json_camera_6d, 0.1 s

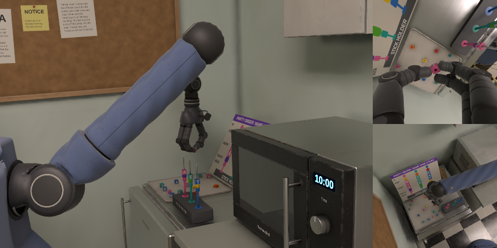R 27 105 1728, 3 98 18, -66 16 -74, 7, tips 0 -17 158, 15 16 160, -15 9 159. Base. Camera 597, -5 -98 -18
{"arm": {"position": [0.027, 0.105, 1.728], "rotation": [0.752, 0.097, -0.652, -0.659, 0.157, -0.736], "gripper": 0.007, "thumb": [0.000, -0.017, 0.158], "index": [0.015, 0.016, 0.160], "middle": [-0.015, 0.009, 0.159]}, "base": [0.000, 0.000, 0.000]}

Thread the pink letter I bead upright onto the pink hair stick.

{"arm": {"position": [0.014, 0.090, 1.687], "rotation": [0.481, 0.157, -0.863, -0.877, 0.099, -0.471], "gripper": 0.003, "thumb": [0.000, -0.014, 0.157], "index": [0.015, 0.013, 0.159], "middle": [-0.015, 0.009, 0.159]}, "base": [0.000, 0.000, 0.000]}
